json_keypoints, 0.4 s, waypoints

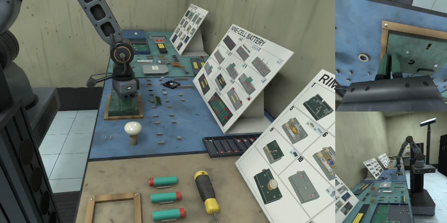R 88 -343 841, 0 0 -100, 94 34 0, 8. Base. Camera -597 -371 1225, 85 -15 -51, -15 -99 4
{"arm": {"points": [87.4, -342.9, 961.4, 74.5, -347.9, 841.3, 100.8, -338.5, 841.4]}, "base": [0.0, 0.0, 0.000]}

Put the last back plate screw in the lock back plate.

{"arm": {"points": [87.4, -343.0, 963.3, 67.5, -350.6, 843.3, 107.8, -335.9, 843.3]}, "base": [-0.1, 0.0, 0.000]}
